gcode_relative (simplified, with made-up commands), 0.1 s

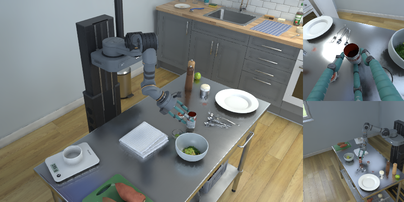R 634 11 71, 58 48 -66, 81 -45 38, 56. Base. Camera 1238 -1025 1009, -53 63 -57, 76 65 1

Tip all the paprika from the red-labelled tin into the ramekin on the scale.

G91 G1 X-2.7 Y-6.8 Z19.1 A0.6 B0.7 C-1.1 S48.3
